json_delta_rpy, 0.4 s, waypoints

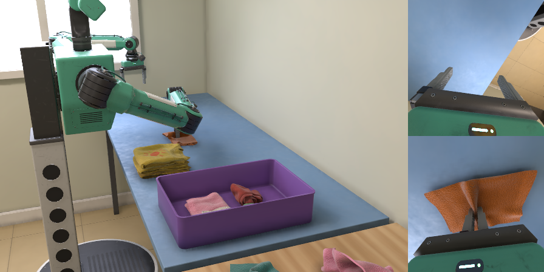R 473 209 19, 0 0 -100, -1 -100 0, 8. L 329 508 233, 0 0 -100, -97 -24 0, 110. Base. Camera -57 -1732 740, 31 89 -34, 94 -33 -2

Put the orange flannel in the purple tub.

{"right": {"position": {"x": -0.2, "y": -0.8, "z": 14.8}, "rotation": {"roll": -0.1, "pitch": 0.0, "yaw": 0.0}, "grip": 0.04}, "left": {"position": {"x": 0.2, "y": 0.3, "z": -0.2}}, "base": {"forward": 0.0, "left": -0.1, "turn_left": 0.0}}
